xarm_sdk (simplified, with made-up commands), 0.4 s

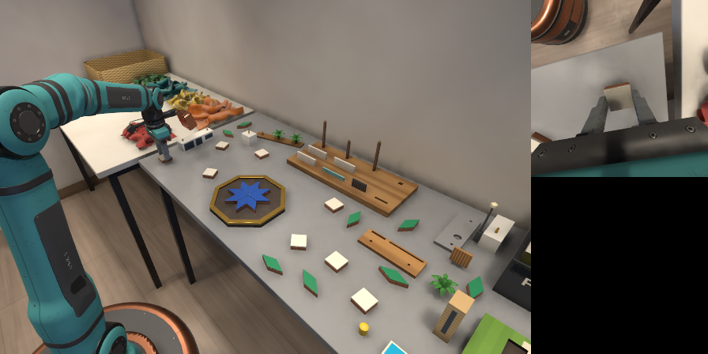R 341 575 30, 0 0 -100, -34 94 0, 40. Base. Camera 387 -508 637, 25 77 -59, 94 -35 -5
arm.set_servo_cartesian([341.0, 574.9, 30.3, 179.8, -0.1, -160.3])
arm.set_gripper_position(313)
base.move(0.0, 0.0, 0.0)

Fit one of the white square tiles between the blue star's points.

arm.set_servo_cartesian([375.5, 503.3, 64.1, 179.8, -0.1, -160.3])
arm.set_gripper_position(287)
base.move(0.1, -0.1, 0.0)
